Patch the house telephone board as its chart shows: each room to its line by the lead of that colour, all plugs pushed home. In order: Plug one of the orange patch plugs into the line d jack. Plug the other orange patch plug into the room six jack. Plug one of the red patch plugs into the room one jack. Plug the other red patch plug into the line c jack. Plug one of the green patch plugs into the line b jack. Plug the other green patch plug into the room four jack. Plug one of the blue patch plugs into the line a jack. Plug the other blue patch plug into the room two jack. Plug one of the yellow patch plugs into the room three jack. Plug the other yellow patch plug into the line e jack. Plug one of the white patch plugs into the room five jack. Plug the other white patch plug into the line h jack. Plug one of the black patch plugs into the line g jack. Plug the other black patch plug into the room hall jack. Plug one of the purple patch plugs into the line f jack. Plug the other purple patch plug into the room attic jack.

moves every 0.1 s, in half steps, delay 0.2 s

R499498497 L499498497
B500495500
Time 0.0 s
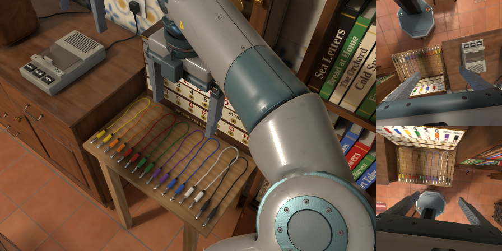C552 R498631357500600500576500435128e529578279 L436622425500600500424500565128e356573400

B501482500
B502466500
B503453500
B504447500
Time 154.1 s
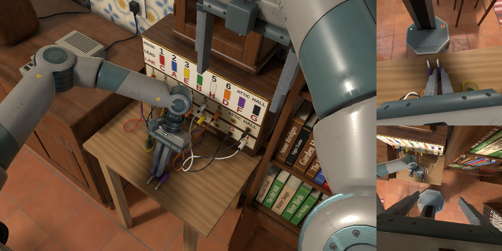C552 R520599345500600500580500440128e534565269 L478732379473589463419500558011e413651411

L503414503524466510500
L504398506541442516500
L508394509554420520500e504388489
L508398513559408518500e508380482
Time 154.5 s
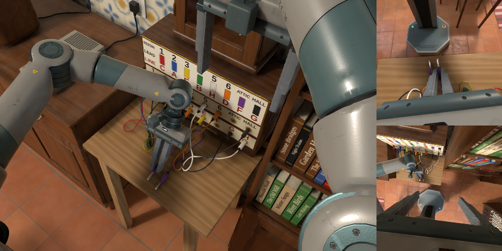C552 R520599346500600500580500440128e534565269 L478724380474591467414494550011e412646411

L510406520561402514500
L513414525563400508500
L522422528563398502500
L534430532562396497500
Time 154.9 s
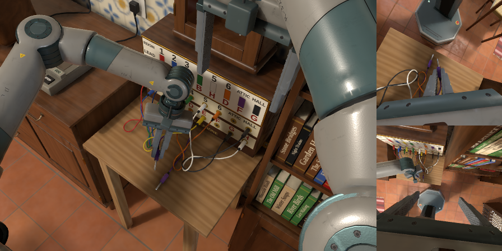C552 R520599345500600500580500440128e534565269 L479708382477596486403477497011e413627409

L549442531560396491500e546416456
L562454529560396484500e561424451
L570466523558398477500e571434446
L575474521558398473500
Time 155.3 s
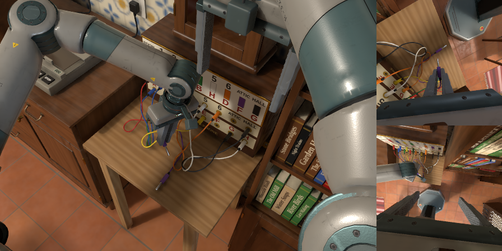C552 R520599345500600500580500440128e534565269 L485697388481598507423489438011e417612403

L580482520556400466500
L582486519556402460500
L585492518556404453500
L587496518553404448500
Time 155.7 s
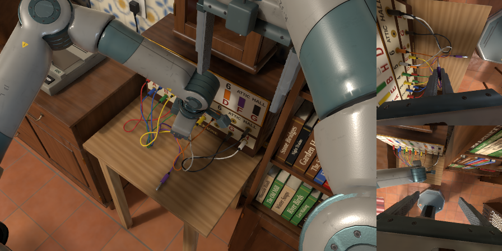C552 R520599345500600500580500440128e534565269 L497693392484594529470523407011e429602394

L590506520553406444500e596498433
L589520525549410441500e597514436
L576552532545422441500
L554584539539436448500e573576482
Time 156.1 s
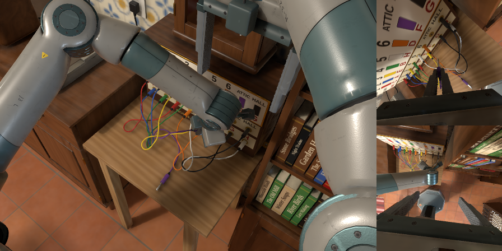C552 R520599345500600500580500440128e534565269 L514694396489585551537552423011e447599381

L525608544525460462500e545600517
L504612546513480479500e522602535
L489596540e501592542
L485570531e493578540
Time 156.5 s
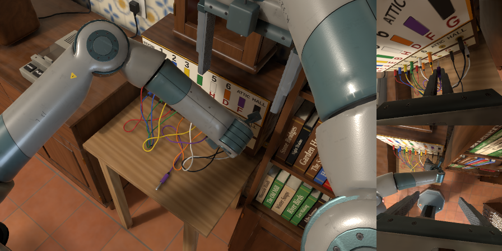C552 R520599345500600500580500440128e534565269 L521706401491578562567551446011e456608379

L490540518e490556530
L495518509
hold
hold
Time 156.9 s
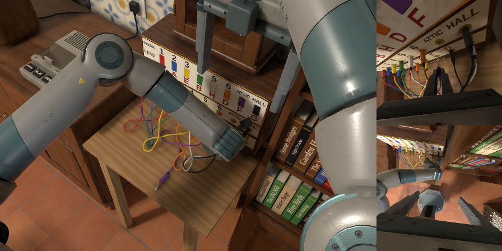C552 R520599345500600500580500440128e534565269 L519718406492577563569550447011e455620385

hold
L501496504
L505496510
L508496515
L513496519
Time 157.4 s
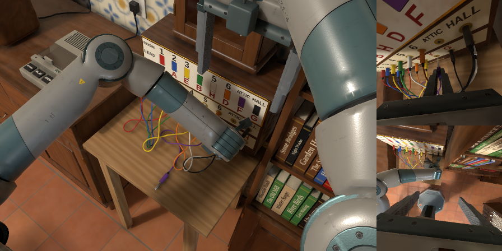C552 R520599345500600500580500440128e534565269 L519718407492577563569550447011e455622386

L516496522
L520496528
L523496531
L525496532
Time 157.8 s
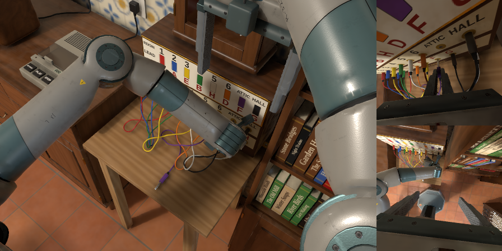C552 R520599345500600500580500440128e534565269 L521718410492577563569550447011e455623386

L525496534503500497500
L525496534
hold
L514496522
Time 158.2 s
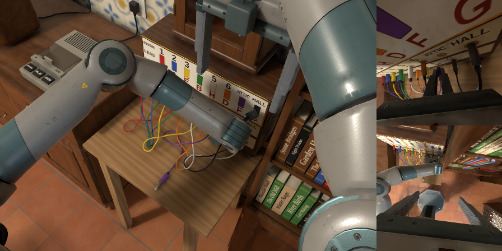C552 R519599345500600500580500440128e534565269 L524718413490578562569550448011e457625385

hold
hold
hold
hold
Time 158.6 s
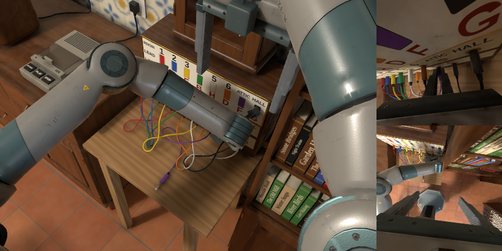C552 R519599345500600500580500440128e534565269 L525718415490578561569550448011e457626385

hold
L505496510
L501496503503504497510
L499496502503504497505
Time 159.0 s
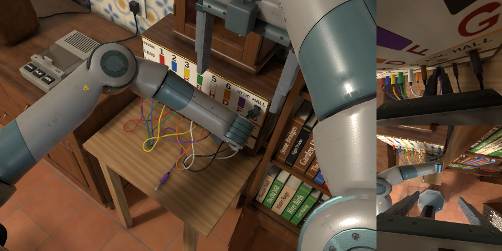C552 R519599345500600500580500440128e534565269 L525718415490578561569550448011e457626385

L496498499503502497500
hold
L496492492
L496476480
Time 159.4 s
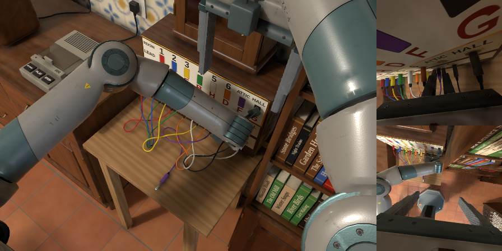C552 R520599346500600500580500440128e534565269 L526718416491578562569550448016e457626386

L496458461
L488434435
L476420414497504503500e492432480
L460422411484526522500
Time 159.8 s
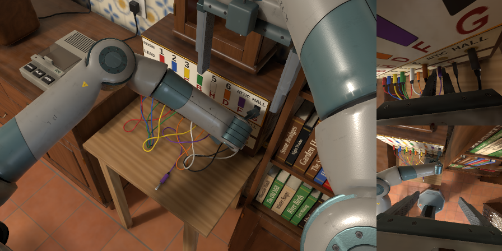C552 R520599345500600500580500440128e534565269 L525714412492577563569550448016e456621385

L447436419471550543500
L436456439458570556500
L428474457453582560503
L424488475449588557500
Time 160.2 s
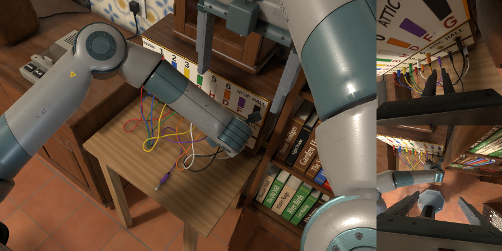C552 R520599345500600500580500440128e534565269 L520703399492580559558552438016e453612384

L425496485448592554500
L427502492448594548500
L429506497446596541500
L430508496446596535500
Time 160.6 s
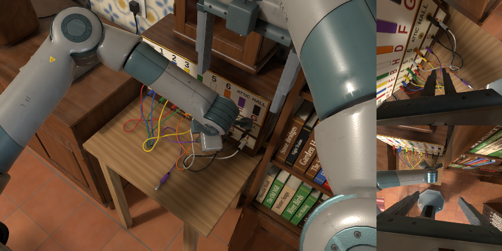C552 R520599345500600500580500440128e534565269 L509700394488590541505542409019e441609391

L432510496446598530500
L434512489445598526500e437544542
L437516481443600519500e443548538
L444522471443600513500
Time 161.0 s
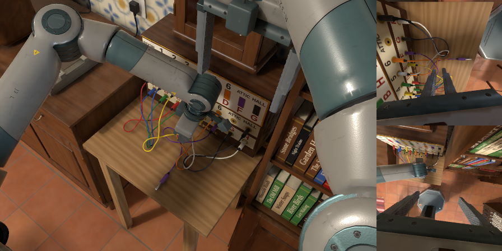C552 R520599345500600500580500440128e534565269 L496702393484597517443505418019e425616402

L452526461441600508500
L466530451441600501500
L477532442440600497500
L487538437440598490500
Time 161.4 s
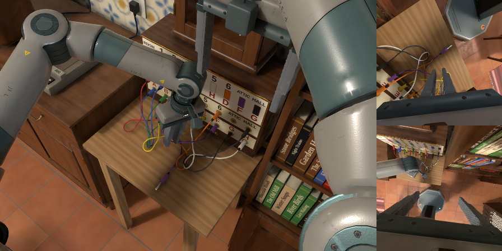C552 R520599345500600500580500440128e534565269 L488705389481598498412482457019e419623406

L491546438441596487500e509584509
L494552448443586481500e506588508
L497556459449576481500e507584504
L497554472463554484500e506568502
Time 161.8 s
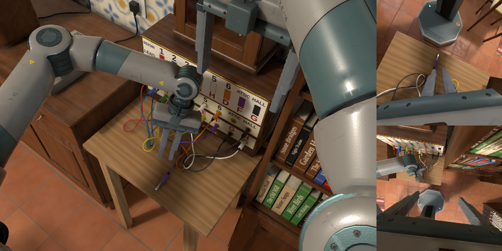C552 R520599345500600500580500440128e534565269 L485712379477594474404483524019e418639409

L497546482477534488500e506552502
L499530491489516494500
L499514496
hold
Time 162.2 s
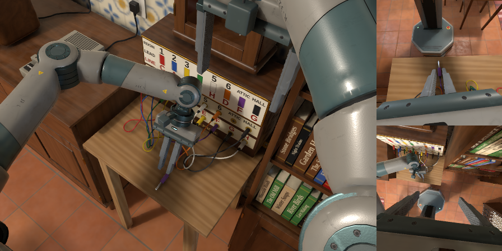C552 R520599345500600500580500440128e534565269 L485720375475590463415498552019e418647409

L499500497
hold
hold
L497518497
L496536494
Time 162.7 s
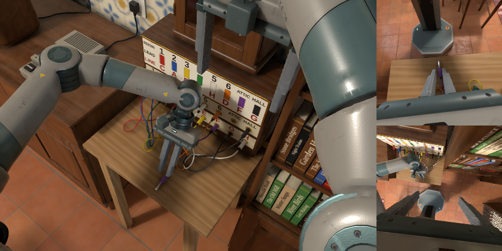C552 R520599345500600500580500440128e534565269 L485722375475589462416500555019e418649409

L494548494
L497546495
L499534497
L499524497
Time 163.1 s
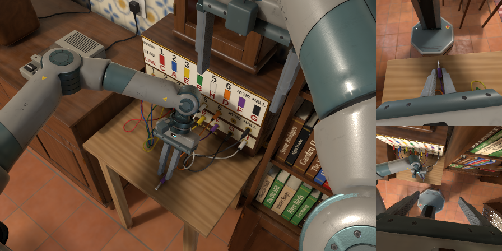C552 R520599345500600500580500440128e534565269 L484728374475589462416500554019e418652409

hold
hold
hold
L501500498500500500480
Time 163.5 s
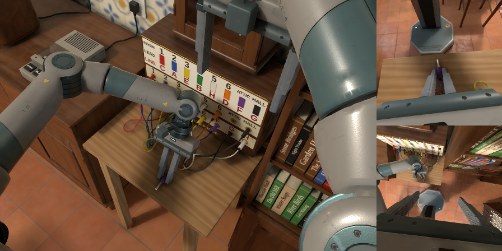C552 R520599345500600500580500440128e534565269 L484732374475589462416500554019e418655409

hold
hold
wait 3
L494476492502498501500
L489452482506492502500
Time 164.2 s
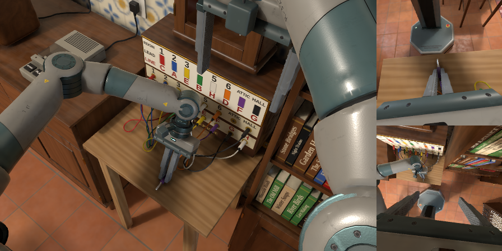C552 R520599345500600500580500440128e534565269 L484732374475589462416500555011e418655409

L479428455517470506500e477440507
L470418431528444509500
L474406426538420513500
L488392441542404512500
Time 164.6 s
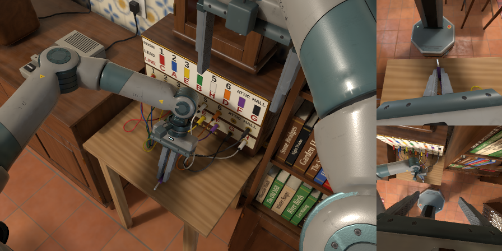C552 R520599346500600500580500440128e534565269 L482723369478591466410494543011e415647410

L506384464543394510500e492376485
L518384483542390506500e499372477
L534392501539388503500e503380472
L548400514537388497500e511388466
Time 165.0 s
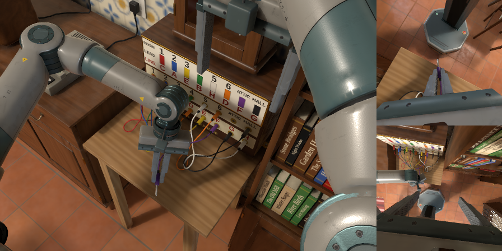C552 R520599345500600500580500440128e534565268 L481708361486597478401485493011e413633410

L564418530532386492500e518404464
L577434542530386487500e525416462
L584454551527386482500e529432463
L587466556524388479500e535444463
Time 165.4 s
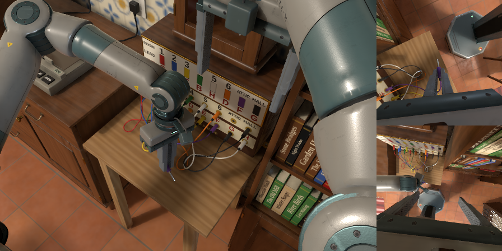C552 R520599345500600500580500440128e534565269 L491692365499600495431495428011e415610403

L589476561522388473500
L592482565519388468500
L593490569516388465500
L594498573513388460500
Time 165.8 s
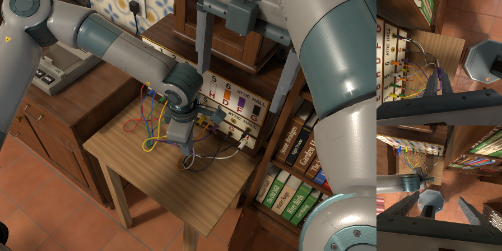C552 R520599345500600500580500440128e534565269 L503688374508599508480510403011e419603398

L594512578511390455500
L592528584508394452500e552512482
L581550580505404453500
L567566571502420456500
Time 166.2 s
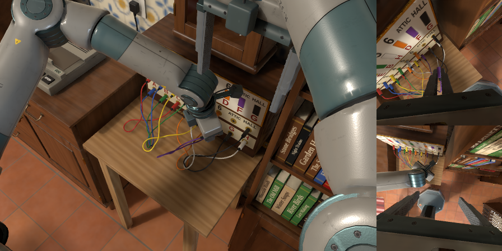C552 R520599345500600500580500440128e534565269 L519688386519595524543514411011e426601394

L546570553502446469500
L528560535
L511540516
L504520506
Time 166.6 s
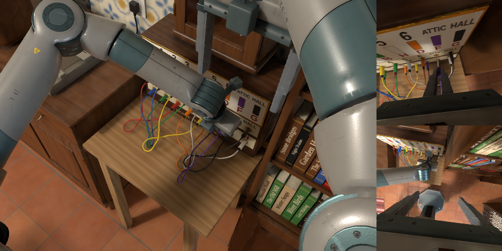C552 R520599345500600500580500440128e534565269 L529698397526590535578501438011e434605393

L500506500501500498500
hold
hold
hold
